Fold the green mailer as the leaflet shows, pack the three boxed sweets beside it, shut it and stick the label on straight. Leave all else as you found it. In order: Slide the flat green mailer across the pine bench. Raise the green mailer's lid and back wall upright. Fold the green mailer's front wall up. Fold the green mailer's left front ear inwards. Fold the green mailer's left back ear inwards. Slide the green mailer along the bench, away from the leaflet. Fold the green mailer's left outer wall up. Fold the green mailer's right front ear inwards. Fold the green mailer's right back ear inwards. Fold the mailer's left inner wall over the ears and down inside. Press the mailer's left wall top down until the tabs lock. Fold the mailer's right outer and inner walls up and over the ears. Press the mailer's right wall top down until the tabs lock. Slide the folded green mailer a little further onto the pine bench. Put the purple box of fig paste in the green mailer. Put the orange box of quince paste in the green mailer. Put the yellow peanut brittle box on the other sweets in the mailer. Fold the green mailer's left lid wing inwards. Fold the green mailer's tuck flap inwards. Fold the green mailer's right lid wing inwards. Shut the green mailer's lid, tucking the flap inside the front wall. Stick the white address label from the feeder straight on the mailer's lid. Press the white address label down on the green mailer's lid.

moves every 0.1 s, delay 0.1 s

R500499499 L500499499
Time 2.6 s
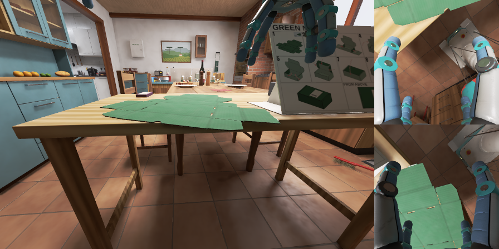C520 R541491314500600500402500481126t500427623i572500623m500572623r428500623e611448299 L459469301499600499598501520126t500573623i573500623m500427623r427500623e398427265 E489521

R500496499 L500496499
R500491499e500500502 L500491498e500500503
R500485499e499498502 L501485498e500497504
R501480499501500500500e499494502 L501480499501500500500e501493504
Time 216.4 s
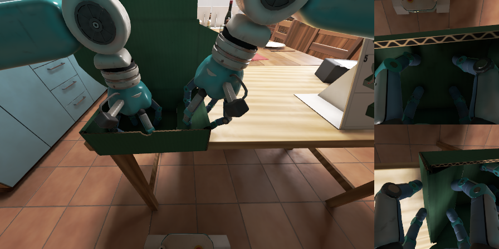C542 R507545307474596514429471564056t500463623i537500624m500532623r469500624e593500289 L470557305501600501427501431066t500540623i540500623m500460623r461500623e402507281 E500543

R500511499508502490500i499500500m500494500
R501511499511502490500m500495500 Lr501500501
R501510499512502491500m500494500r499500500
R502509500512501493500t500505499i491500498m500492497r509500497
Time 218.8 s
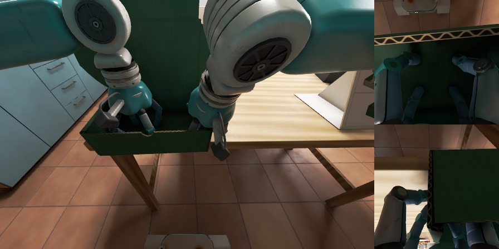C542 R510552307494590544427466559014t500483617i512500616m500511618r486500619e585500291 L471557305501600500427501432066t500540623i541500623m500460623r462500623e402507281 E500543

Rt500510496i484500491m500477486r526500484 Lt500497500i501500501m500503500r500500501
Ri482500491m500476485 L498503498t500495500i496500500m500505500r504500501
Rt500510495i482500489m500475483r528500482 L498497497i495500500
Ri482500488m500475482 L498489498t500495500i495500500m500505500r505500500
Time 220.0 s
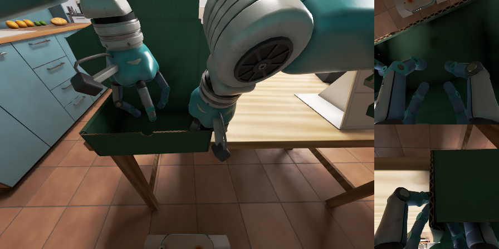C542 R510551307494590544427466559012t500486618i511500617m500511619r485500620e585500291 L478541307507599508410509458038t500525623i528500623m500474623r475500623e405499286 E500543

L513485504505516497500t500495500i495500500m500505500r506500500
L513487504505516497500t500495500i494500500m500505500r506500500
L513488504505517497500t500495500i494500500m500505500r506500500
L513490504505517498500t500495500i494500500m500505500r506500500
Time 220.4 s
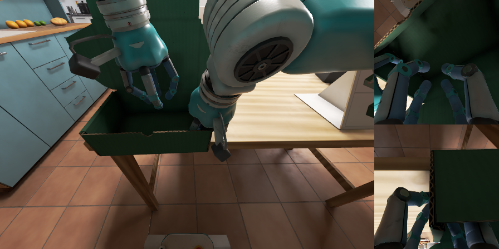C542 R510551307494590544427466559012t500486618i511500617m500511619r485500620e585500291 L484535310514598513403516483026t500519623i522500623m500479623r482500624e407495289 E500543

L514491505505516498500t500495500i494500500m500506500r506500500
L514492505504516497500t500495500i494500500m500506500r506500500
L514493505504516497500t500495500i494500500m500506500r506500500
L514495504505516497500t500495500i494500499m500506499r507500499
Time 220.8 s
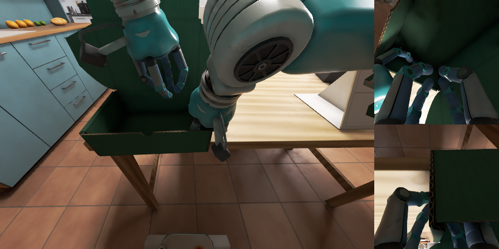C542 R510551307494590544427466559012t500486618i511500617m500511619r485500620e585500291 L490531312521597515402520509014t500513623i516500624m500485624r488500624e409493291 E500543

L515497504505517497500t500495500i494500499m500506499r507500499
L516498505505517497500t500495500i494500500m500506500r507500499
L516498506505516497500t500495500i495500500m500505500
L517500506505516497500t500494499i495500500m500505500r504500499
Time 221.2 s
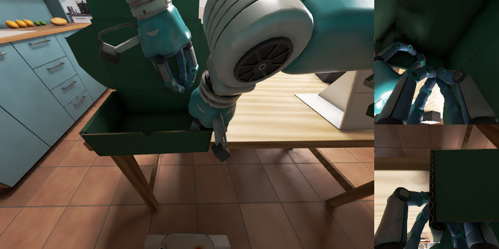C542 R510551307494590544427466559012t500486618i511500617m500511619r485500620e585500291 L497530315529594516409522535004t500508624i510500624m500491624r493500624e412492292 E500543

L518501506504516497500t500495499i494500499m500506499
L519502506504516497500t500494497i494500497m500507497r508500496
L519503506505516497500t500493496i492500496m500508495r510500495
L513502504504511498500m500508495
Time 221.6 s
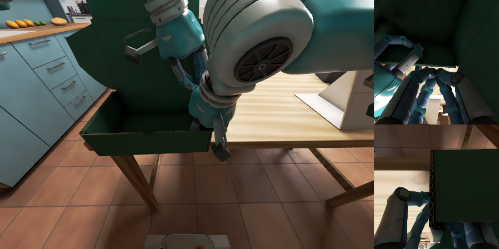C542 R510551307494590544427466559012t500486618i511500617m500511619r485500620e585500291 L506531318537592514422523558001t500507625i508500624m500492625r493500625e416491293 E500543

Lm500508496
Lr509500495
hold
Rt500509495i483500489m500476483r527500482 Lr508500495
Rt500505498i488500493m500481488r522500487 L498504501
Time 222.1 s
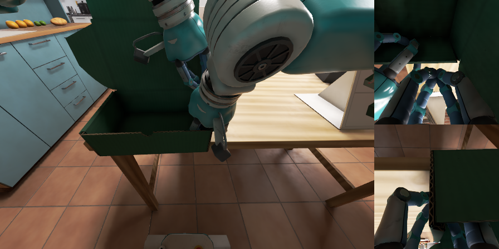C542 R510551307494590544427466559012t500486618i511500617m500511619r485500620e585500291 L508532319539591514426522564001t500507624i507500624m500493624r494500625e418492293 E500543

Rt500502499i492500496m500485491r518500490 L495510503500499501500t500494497m500507496r508500496
Rt500501500i495500497m500488493r515500492 L495511503r508500496
Rt500499501i497500499m500490495r513500494 L498510501i494500496
Rt500499501i498500500m500491496r511500495 L500508499t500495497
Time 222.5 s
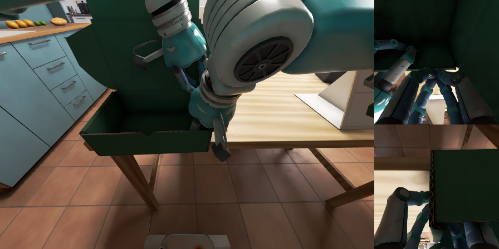C542 R510551307494590544427466559013t500485618i511500618m500511619r485500620e585500291 L506536320538591514425521563001t500507624i507500624m500493624r493500624e417493292 E500543

Rt500498501i499500500m500492497r510500496 L500507499r507500496
Rm500493496r509500496 L500507499i494500497
Ri499500499m500493496 L499509500t500495497m500506497
Rm500494497r508500497 L499511500
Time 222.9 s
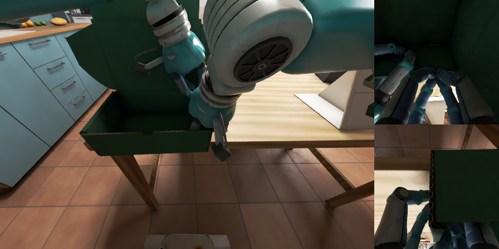C542 R510551307494590544427466559015t500483619i512500618m500511620r485500621e585500291 L507538320539591515425522563000t500507624i507500623m500493623r493500624e417495292 E500543

Ri500499500 L498513500t500495497
L498513500
Rt500498500r509500496 L498514500m500505498
Lr507500497
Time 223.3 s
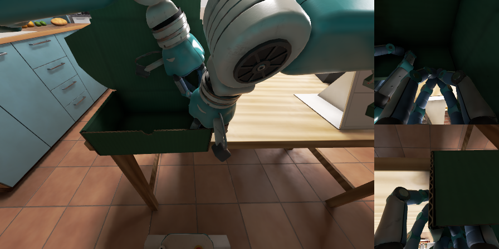C542 R510552307494590544427466559016t500482620i513500619m500512620r485500621e585500291 L507539320540591515426522563000t500507624i508500623m500494622r493500624e416495292 E500543

Li494500497
Lt500496497
Lm500504498r506500497
hold
Rr508500497
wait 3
Rr508500496 Li495500497
Lr506500498
Lm500503498
Lr505500498
hold
Lm500503499r505500498
hold
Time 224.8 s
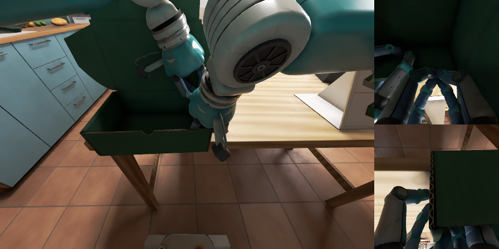C542 R510552307494590544427466559018t500481620i513500619m500512620r485500621e585500291 L507539320540590515426522563000t500507623i508500623m500494621r492500622e416496292 E500543

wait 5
Lr505500498
hold
hold
Lt500497497
Lm500502499
Lt500497498
Lr504500498
Rm500494497 Lr504500499
Rt500498501i503500501m500499499r503500498
Rt500495502i509500503m500508501r495500501
Rt500493503i513500504m500514502r489500502
Rm500514503r488500503
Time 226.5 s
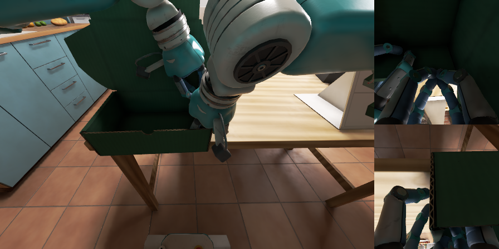C542 R510552307494590544427466559024t500478621i517500620m500515621r483500621e585500291 L507539320540590515426522563000t500507622i508500623m500493620r492500622e416496292 E500543

Ri507500502m500510502r491500502
Rt500499501i504500501r496500501
Ri503500501
hold
L499508499i496500498
L499503499
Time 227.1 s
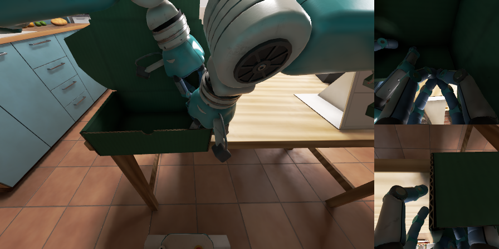C542 R510552307494590543427467559040t500473623i527500623m500527623r473500623e585500291 L507539320540591515426522563000t500507622i508500623m500493621r492500622e416496292 E500543

Ri499500500 L499497499
L499491499
L500484499t500496498
L499481499r504500498
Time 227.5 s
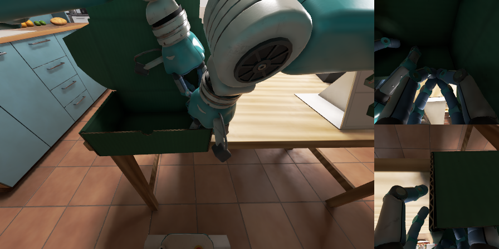C542 R510552307494590543427467559040t500473623i527500623m500527623r473500623e585500290 L506538320538591514425521563001t500507622i508500623m500493621r492500623e417494292 E500543

L499487499t500500501i498500500m500497501r498500501
Lt500500501
L500498499t500499500
Lt500498499i497500500
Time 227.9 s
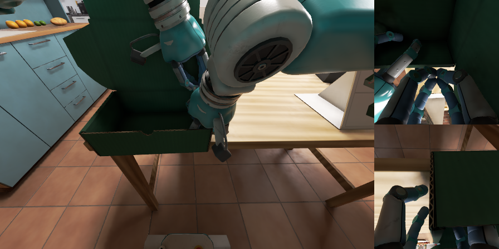C542 R510552307494590543427467559040t500473623i527500623m500527623r473500623e585500290 L506533320538591514425521563004t500508624i508500624m500490622r491500624e417492293 E500543

Lm500500501r501500500
Lm500499501r499500500
Rt500505500i494500500m500495500r505500500 L492492497499497500500t500504501i503500501m500494502r494500502
R500500499 L477479493498492501500t500526505i525500504m500475504r472500505
R500501499t500505500i494500500m500495500r506500500 L466470490498489501500t500547503i546500502m500454502r453500503
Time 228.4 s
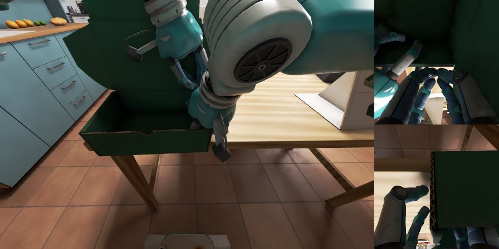C542 R510552307494590543427467559036t500476623i524500624m500525623r475500623e585500290 L503530319537592514423522560010t500510624i509500625m500487624r488500625e415491293 E500543

Rt500505500i494500500m500495500r506500500 L463467490498488500500t500550498i547500499m500453499r453500499
R500500499t500505500i494500500m500495500r506500500 L462468491497487500500i539500495m500466496r464500495
Rt500505500i494500500m500495500r506500500 L462469493497487501500t500517495i522500495r481500495
Rt500505500i494500500m500495500r506500500 L462469495497487501500r491500496
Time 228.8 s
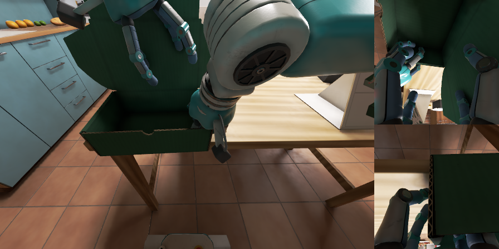C542 R510553307494590543427467559025t500482623i518500624m500520623r482500624e585501290 L487516315534592518413524543108t500562624i558500626m500440625r440500626e402485290 E500543

Rt500506500i494500500m500495500r506500500 L461469496498486500500t500502499r496500497
Rt500502500m500495500r506500500 L460470498498485499500i501500499r497500497
Rt500500499i499500499m500494500r501500499 L460472500497484499500t500499500r498500498
Rm500494500 L460474502497484499500
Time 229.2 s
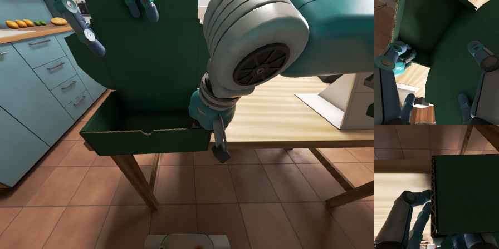C542 R510553307494590543427467559017t500485624i514500625m500515624r485500625e585501290 L469503314530593522406525522116t500565623i564500623m500436623r436500623e389478285 E500543

Rt500512495i484500492m500487493r516500492 L460477503498484499500r499500499
R500499504t500519491i474500485m500479486r526500485 L460481503499484498500t500499500m500501500r500500499
R500499512501501500500t500520489i473500483m500477483r528500482 L461484503499483498500
R500498517501502500500r526500483 L462488503500483497500r500500501
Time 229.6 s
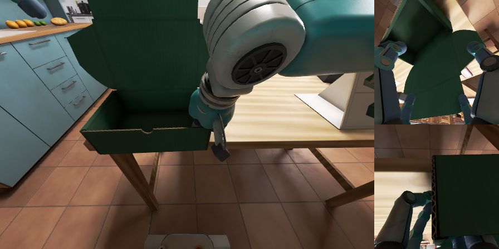C542 R510553308494590543427467559011t500487623i511500623m500512623r488500623e585501290 L451494315527593527404528497114t500564623i564500623m500436623r436500622e377471277 E500543

R500498518500502500500t500518489i474500482m500476483r527500482 L463492502501484497500
R499498518500502500500t500520487i471500479m500474480r530500479 L464495499502484497500
R499499518t500522485i469500475m500471477r532500475 L465499497502484497500r501500501
R500499514500501500500t500523484i467500474m500470476r533500474 L465502494503484497500
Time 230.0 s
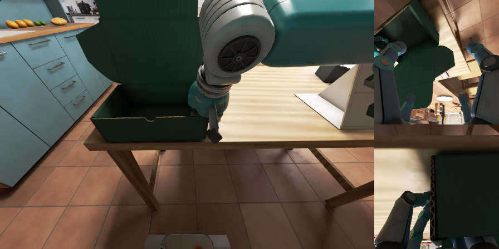C542 R510553318496590544428467561011t500488623i511500623m500512623r488500623e584499291 L433492316523591535410533471113t500564623i564500623m500437623r435500623e363467260 E500543

L466505491504484496500
Rt500520487i470500478m500473479r530500478 L474505491503488497500e484488464
Rt500516491i476499484m500478485r525499484 L488502495501494499500e493490482
R500499500i476499484 Le498497496
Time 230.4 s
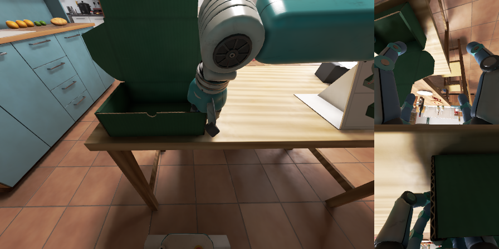C542 R510553319496590544429467562011t500488623i511500623m500512623r488500623e584499292 L422494313519588543418538458113t500564623i564500623m500437623r436500623e357464247 E500543

hold
Rt500517490
Ri476499484
Rt500513493i481499489m500483489r520499488
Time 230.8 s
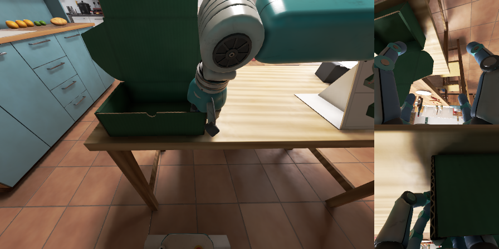C542 R510553319496590543429467562011t500488623i511500623m500512623r488500623e584499292 L422494313519588543418538458113t500564623i564500623m500437623r436500623e357463246 E500543

Rt500504498i493500497m500494497r507500497
Rt500499500i501500500m500501500r499500500
Rt500498500i502500500m500502500r498500500 L500498499
Rt500497500i503500500m500503500r497500500
Rt500496499i504500499m500504499r496500499
Rt500487499i514500499m500513499r487500499
Rt500484500i519500499m500516500r484500500
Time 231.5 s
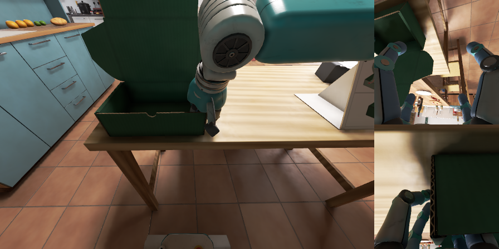C542 R510553319496590544429467562021t500483623i516500623m500516623r483500623e584499292 L422494313519588543418538458113t500564623i564500623m500437623r436500623e357463246 E500543

Rt500489500i514500500m500512501r488500500
Rt500496500i507500500
R500495499i501500500
R500479499499498502500
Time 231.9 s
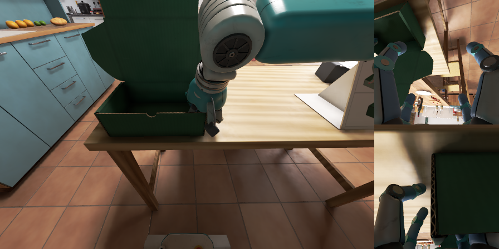C542 R510553319496590543429467562046t500470623i531500623m500530623r470500623e584498292 L422494313519588543418538458113t500564623i564500623m500437623r436500623e357463246 E500543

R501462499498495503500e510479506
R501455499497493504500e512474507
R503455499497493504500
R518460498498495503500
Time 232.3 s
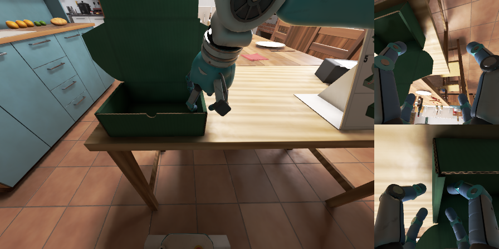C542 R510540319489591540426465558046t500470623i530500623m500530623r470500623e587491294 L422494313519588543418538458113t500564623i564500623m500437623r436500623e357463246 E500543

R534466498500497501500
R541470497501498500500
R541470497501498500500
R541470497501498499500
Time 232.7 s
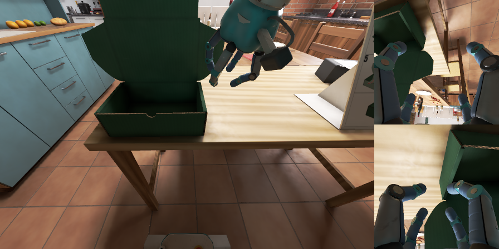C542 R522524318485591539424464554046t500470623i530500623m500530623r470500623e601483292 L422494313519588543418538458113t500564623i564500623m500437623r436500623e357463246 E500543

R542471498501498499500
R542472497501497500500
R542472497501497500500
R543473497501498499500
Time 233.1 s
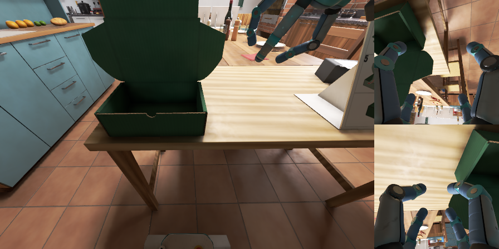C542 R540512318483590540422463551046t500470623i530500623m500530623r470500623e619473282 L422494313519588543418538458113t500564623i564500623m500437623r436500623e357463246 E500543

R543473496502497499500
R544475496502497500500
R545477496502496500500e528473454
R546480495502495500500
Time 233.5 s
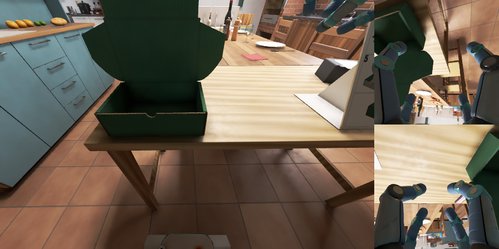C542 R559500317482589541420462546046t500470623i530500623m500530623r470500623e634464266 L422494313519588543418538458113t500564623i564500623m500437623r436500623e357463246 E500543

R543484494502495500500
R527491496
hold
R500498500
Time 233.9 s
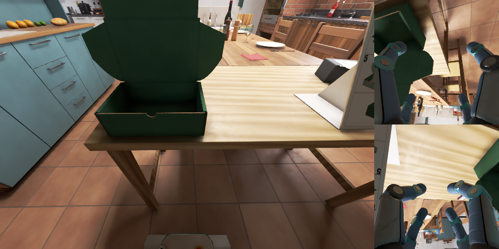C542 R576494315480588542417461540046t500470623i530500623m500530623r470500623e643454247 L422494313519588543418538458113t500564623i564500623m500437623r436500623e357463247 E500543

hold
hold
R500496499e500499501 L500495499e500498500
R500490500e500496501 L500490500e500493500
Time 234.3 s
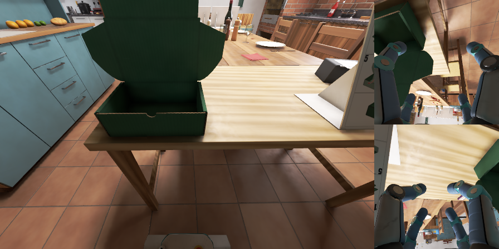C542 R576494315480588542417462540046t500470623i530500623m500530623r470500623e643453247 L422494313519588543418538458113t500564623i564500623m500437623r436500623e357463247 E500543

R500484500e501491501 L500483500e500487500
R500478499e500487502 L500478499e500483500
R500473499e500483501 L500473499e500479500
R500476499e500485501 L500476499e501482500
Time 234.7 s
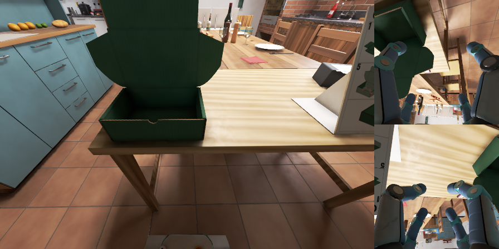C542 R576493315480588542417462540046t500470623i530500623m500530623r470500623e643456248 L422493313519588543418538458113t500564623i564500623m500437623r436500623e357464247 E500543

R500479500e500486501 L500479499e500483500
R500483500e500486501 L500483500e500485499
R500480499e500484500 L500480499e500482500
R500481499e500485500 L500481499e500483499
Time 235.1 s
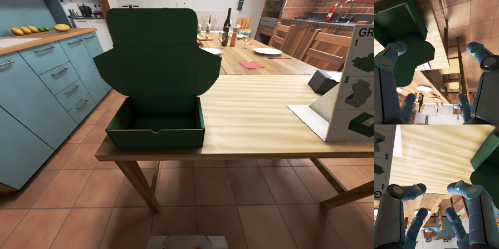C542 R576492315480588542417462540046t500470623i530500623m500530623r470500623e643457248 L422492313519588543418538458113t500564623i564500623m500437623r436500623e357464247 E500543

R500484499e500488500 L500484499e499486500
R500486500e501489500 L500485500e500487500
R500483500e500486501 L500482500e500485500
R500480499e500484500 L500480499e499482500
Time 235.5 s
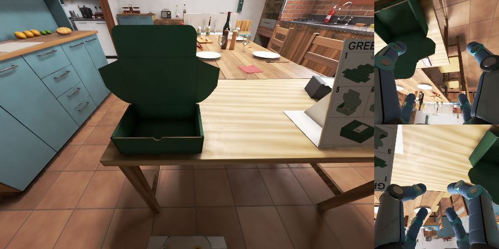C542 R576492315480588542417462540046t500470623i530500623m500530623r470500623e643458248 L422492313519588543418538458113t500564623i564500623m500437623r436500623e357464247 E500543

R500481499e500485500 L500482499e499483500
R500482499e500486500 L500483499e499484500
R500482500e500487501 L500483500e499485500
R500481499e500485501 L500481499e500484500
